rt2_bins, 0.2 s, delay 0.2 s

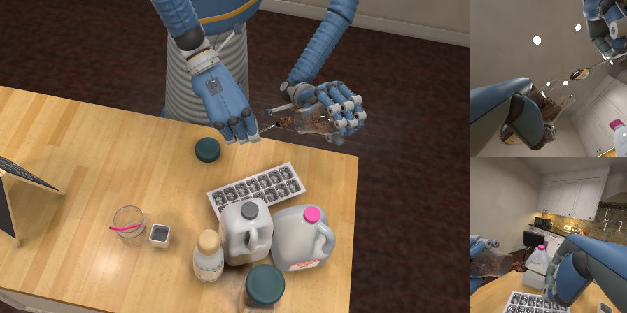R 718 -292 276, 39 29 -88, 89 -35 28, 0, tips 30 62 176, 34 84 179, 11 71 105, -19 68 93. L 844 -78 276, 99 -17 -1, -2 -7 -100, 20, tips 27 -49 196, 37 -101 197, 8 -89 198, -22 -100 193. Camera 1205 -733 1246, -40 32 -86, 55 83 5

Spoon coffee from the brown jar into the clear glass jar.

0 126 121 126 132 126 126 255 128 128 128 128 128 128 128 128 128 128 128 128 128 128 123 114 133 128 247 128 128 128 128 128 128 128 128 128 128 128 128
